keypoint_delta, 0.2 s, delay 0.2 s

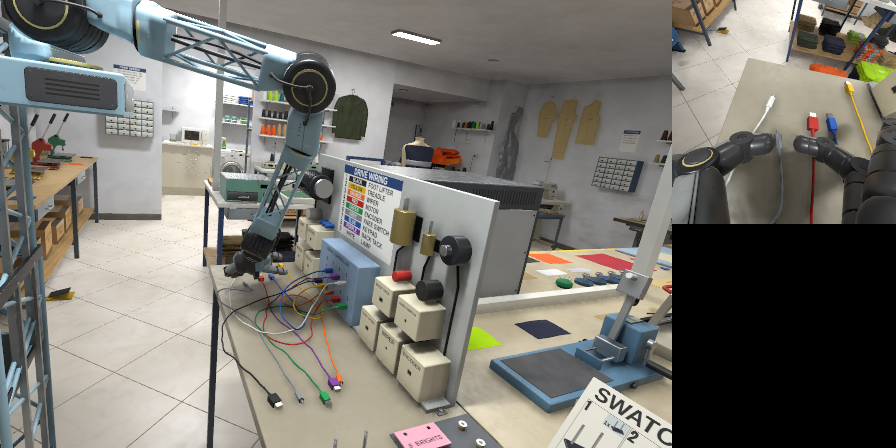R -251 508 1240, -24 64 73, 89 -15 43, 22, tips 0 -24 158, 30 123 159, 0 22 160, -30 124 157. Base. Camera 565, 3 24 97, 99 -11 0

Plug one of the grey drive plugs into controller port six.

R503507501492497499499496504t500500500i500502499m500500500r500501500 B500500500
